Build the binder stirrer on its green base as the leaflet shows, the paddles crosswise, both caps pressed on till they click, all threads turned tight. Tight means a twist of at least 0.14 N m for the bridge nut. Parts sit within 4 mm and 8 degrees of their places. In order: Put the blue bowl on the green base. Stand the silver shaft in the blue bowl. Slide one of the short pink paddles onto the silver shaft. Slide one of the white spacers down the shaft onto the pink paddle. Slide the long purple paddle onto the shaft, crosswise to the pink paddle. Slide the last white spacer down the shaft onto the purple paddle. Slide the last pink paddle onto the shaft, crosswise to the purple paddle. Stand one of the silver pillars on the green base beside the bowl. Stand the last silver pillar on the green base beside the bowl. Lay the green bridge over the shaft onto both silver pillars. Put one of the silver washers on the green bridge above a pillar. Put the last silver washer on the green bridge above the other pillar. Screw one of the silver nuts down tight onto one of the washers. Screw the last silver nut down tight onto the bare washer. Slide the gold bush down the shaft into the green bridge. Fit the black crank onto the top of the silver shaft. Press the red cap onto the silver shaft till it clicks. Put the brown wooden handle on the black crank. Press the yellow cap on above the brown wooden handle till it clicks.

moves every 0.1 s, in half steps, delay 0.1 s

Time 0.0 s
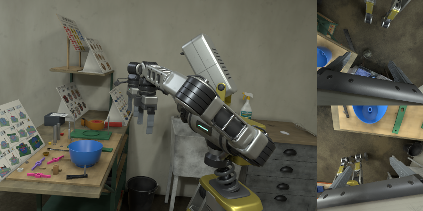C512 R476577547500600500465500594110e521536601 L494573474500600500535500406110e528528411

hold
B500500499
B501500495
B501500490
B502500485
B503500480
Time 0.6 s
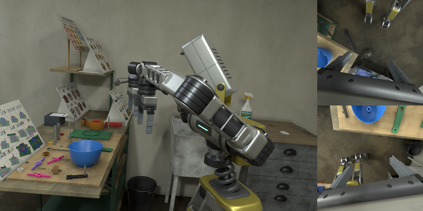C512 R476577548500600500467500594110e522536602 L494573475500600500533500406110e527528411

B504500474
B504500469
B504500465
R502500501 B505500461
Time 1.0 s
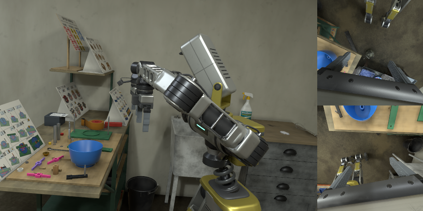C512 R479577555500600500474500597110e529536605 L491573481500600500526500404110e520528415

B506500456
L499500502 B507499451
B507499447
R501500503 B507500444
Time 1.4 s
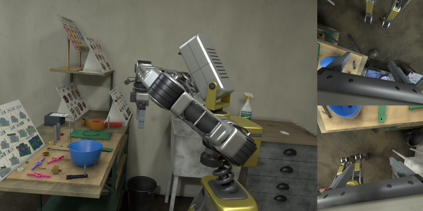C512 R486577567500600500487500599110e542536610 L488573491500600500513500401110e508528423

B508500440
B509500436
B509499432
B509499429
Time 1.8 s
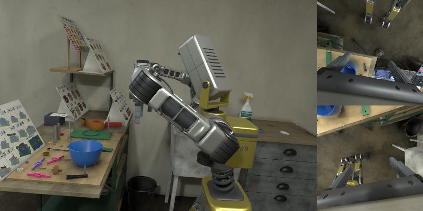C512 R498577581500600500505500600110e561537614 L486573506500600500496500400110e493528435

L502500501 B510499427
B510499424
R500500500 B510499421
B511500419
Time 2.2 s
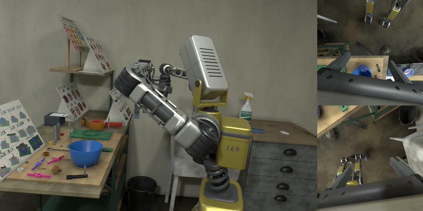C512 R515577596500600500526500596110e584537614 L488573525500600500474500404110e479528455

B511500418
B511499416
B511499415
B511499414
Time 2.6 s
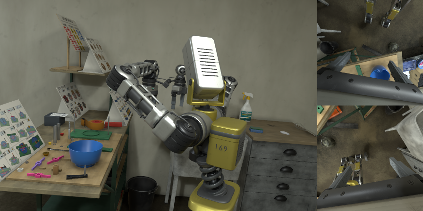C512 R538577607500600500549500587110e609537607 L494573545500600500451500413110e468528479

B512499413
B512499413
B512499413
B511499413
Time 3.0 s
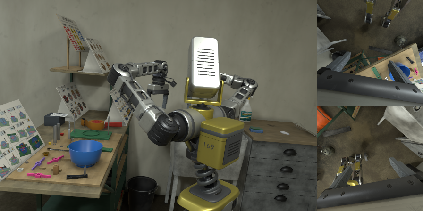C512 R564577612500600500570500571110e633537594 L506573564500600500430500429110e464528507

B511499413
B511499414
B511499416
B511499417
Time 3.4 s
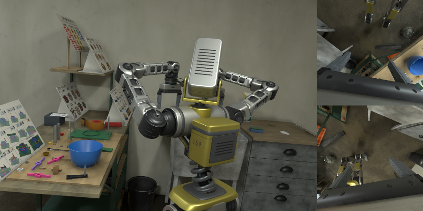C512 R591577610500600500586500551110e653537575 L523573579500600500414500449110e467528535

B511499419
B511500421
B510500423
B510499425
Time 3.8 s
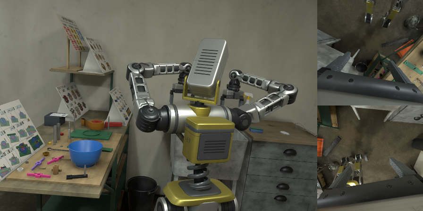C512 R615577602500600500596500528110e666537554 L541573589500600500404500472110e476528559

B510499428
B509499432
B508500435
B508500438
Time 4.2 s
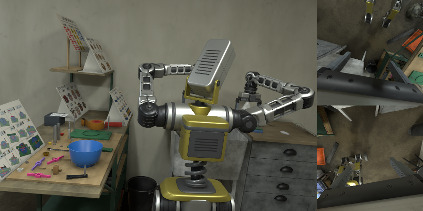C512 R634577591500600500600500507110e674537532 L559573594500600500400500493110e489528579

B508500442
R499500502 B507499446
B507499450
B506500455
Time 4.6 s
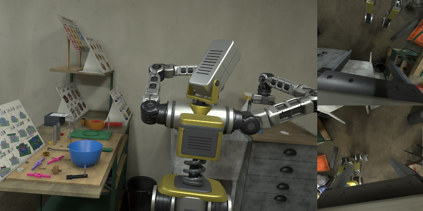C512 R648577578500600500599500489110e676537513 L574573594500600500401500511110e502528592

B505500459
L497500501 B505500464
R500500500 B504500468
B504500473
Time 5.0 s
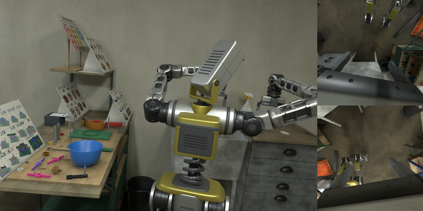C512 R656577568500600500597500476110e676537500 L584573593500600500403500523110e513528600

B503500478
B502500483
R499500502 B501500488
B501500493
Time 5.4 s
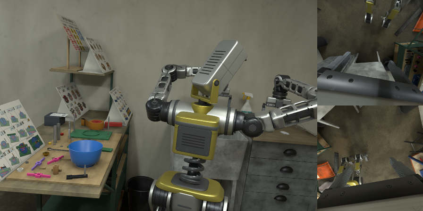C512 R659577562500600500595500470110e675536493 L590573592500600500405500530110e520528604

B502500499
L499500502 B505500508
B510500518
B517500529
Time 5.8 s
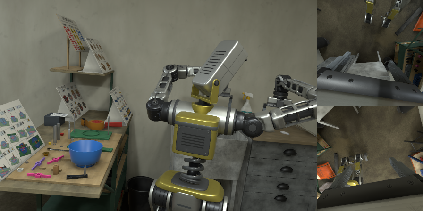C512 R660577563500600500595500469110e675536494 L591573593500600500405500530110e520528605

R499500504 B523501539
B529501548
B534502556
L499500502 B538502563
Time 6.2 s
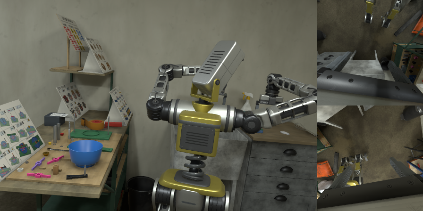C512 R656577583500600500598500480110e679536516 L584573606500600500402500520110e513528610

B541503569
R499500502 L497500501 B544503574
B546503578
B547503580
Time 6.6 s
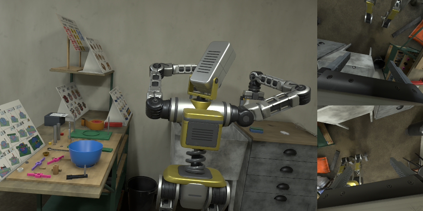C512 R644577620500600500600500500110e680536559 L569573627500600500400500499110e498528617

B547504580
R498500499 B547504579
B545503577
B543503573
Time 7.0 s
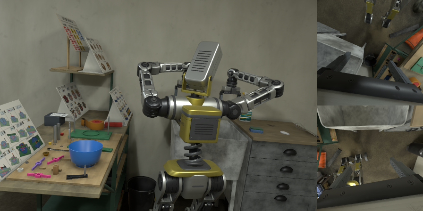C512 R620577659500600499597500524110e669536608 L546573648500600500403500476110e479528621

B540503568
B536502561
B532501554
B527501545
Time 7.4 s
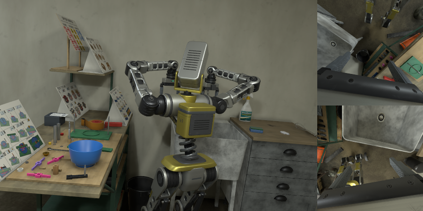C512 R593577687500600499590500544110e652536647 L522573661500600500410500456110e463528621

B521501536
R501500498 B515501526
L503500499 B509500515
R504500498 B503500506
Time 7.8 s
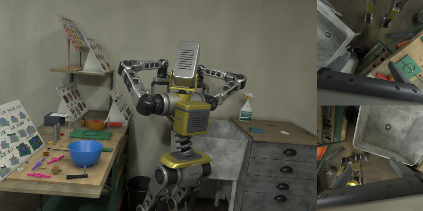C512 R576577700500600500584500554110e639536667 L508573666500600500416500446110e454528619

B501500502
B501500502
B503500504
B504500506
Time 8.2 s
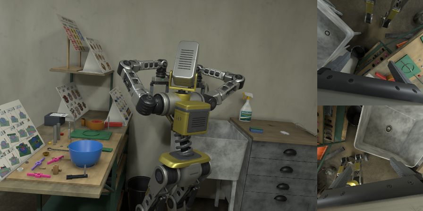C512 R574577701500600500584500555110e637536669 L507573666500600500416500445110e453528619

B505500508
B506500510
B507500511
L500500500 B507500512
